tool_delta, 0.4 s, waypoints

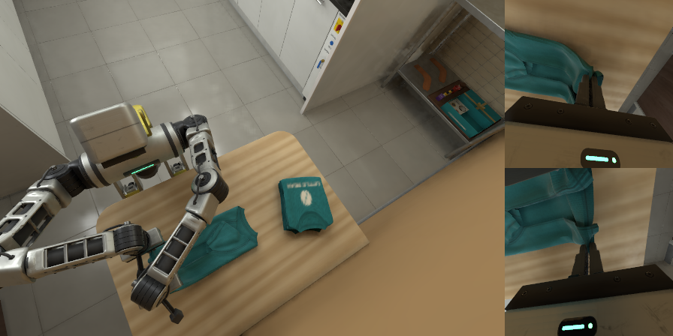R -221 858 86, 0 100 0, -87 0 -50, 5. L -157 859 -23, -1 100 3, -86 1 -50, 3. Base. Camera 1768, 11 91 41, 99 -12 0

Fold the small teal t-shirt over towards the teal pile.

R500471475500500500498 L500471474499498500497 B500500500
